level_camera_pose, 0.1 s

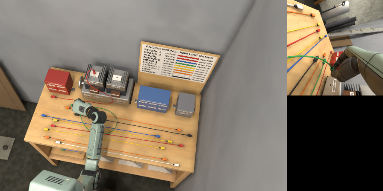R -294 1656 729, -4 78 63, -97 -17 15, 0, tips 18 45 148, 21 71 150, 8 54 76, -14 51 67. Base. Camera 1746, 5 90 44, 100 -6 0
R427914432496578563403483515000t500500500i500500500m500500500r500500500 B500500500

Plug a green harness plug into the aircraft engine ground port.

R427916438496577563403483515000t507533485i508464482
